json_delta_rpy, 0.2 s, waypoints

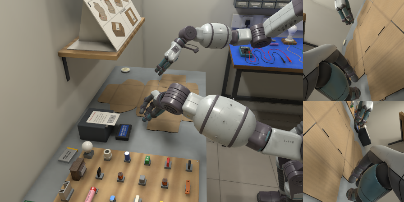R 790 -218 844, 57 3 -82, 18 97 17, 14, tips 21 40 153, 30 75 155, 6 75 155. L 795 208 846, 57 -4 -82, -17 97 -17, 14, tips 21 -41 153, 30 -75 155, 6 -75 154. Base. Camera 626 1035 1467, 14 -82 -55, -99 -17 -1

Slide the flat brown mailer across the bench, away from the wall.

{"right": {"position": {"x": 8.2, "y": -0.6, "z": -20.0}, "rotation": {"roll": 0.0, "pitch": 0.1, "yaw": 0.0}, "thumb": {"thumb_x": 0.1, "thumb_y": -1.0, "thumb_z": 0.1}, "index": {"index_x": 0.0, "index_y": -0.4, "index_z": 0.2}, "middle": {"middle_x": 0.2, "middle_y": 0.9, "middle_z": -0.2}}, "left": {"position": {"x": 8.2, "y": -0.6, "z": -20.0}, "rotation": {"roll": 0.0, "pitch": 0.3, "yaw": 0.3}, "thumb": {"thumb_x": 0.5, "thumb_y": 0.2, "thumb_z": -0.5}, "index": {"index_x": 0.0, "index_y": -0.6, "index_z": -0.3}, "middle": {"middle_x": 0.0, "middle_y": 0.1, "middle_z": 0.0}}, "base": {"forward": 0.1, "left": -0.1, "turn_left": 0.0}}
